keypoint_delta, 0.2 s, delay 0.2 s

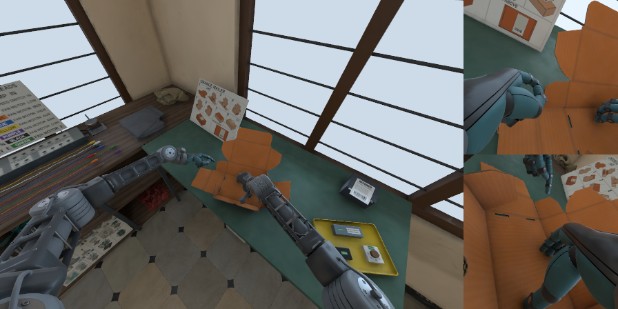R 63 708 376, 10 99 6, -48 -1 88, 80, tips 13 -1 124, 21 95 125, 4 94 125, -12 95 121. L -125 672 471, 68 62 -39, -25 -31 -92, 0, tips 33 -78 94, 29 -110 121, 5 -40 64, -10 -38 59. Base. Camera 725, 0 76 65, 100 0 0

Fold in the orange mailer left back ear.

R503511496498500503503501495t502502501i500497500m500500500r500500500 L524520493500500501499500501t500500501i500500500m500500500r500500500 B500500500
